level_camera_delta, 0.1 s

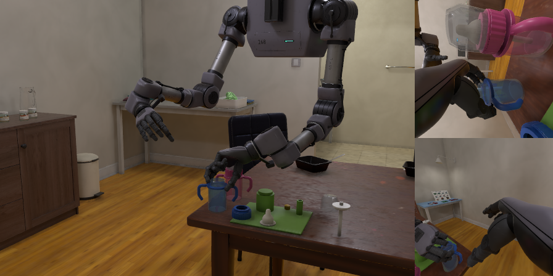R -129 242 1266, 64 68 -37, -13 -37 -92, 96, tips 15 -12 123, 26 105 124, 5 106 125, -16 106 122, -40 102 103. L 34 387 1214, -51 71 -49, 75 9 -65, 59, tips 15 -7 125, 24 -84 126, 5 -78 125, -12 -42 58, -28 -39 52. Base. Camera 475, 0 19 98, 100 0 0

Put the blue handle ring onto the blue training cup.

R500500500t500500500i500500500r500500500 L500500500500500500485t501492499i499506499m500500500r500501502l500500501 B500500500
